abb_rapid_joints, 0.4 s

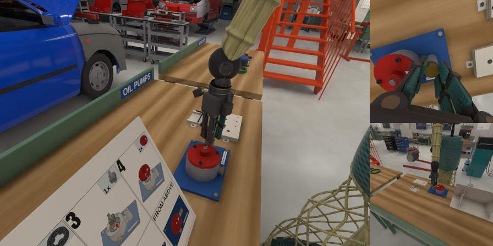R joints 145 -9 8 124 8 -19 47, 593 -115 98, 0 1 -100, -68 -73 -1, 25. Torso joints 674. Base. Camera 633 423 477, 8 -83 -55, -99 -14 8
MoveAbsJ [144.6,-8.6,8.1,124.2,7.8,-19.5,47.3], vmax, fine, tool0;
g_MoveTo 24.9;
Set_torso [673.5];
Set_base [0.0,0.0,0.0];

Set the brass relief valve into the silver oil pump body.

MoveAbsJ [144.5,-8.6,8.2,124.3,7.5,-19.3,46.9], vmax, fine, tool0;
g_MoveTo 39.9;
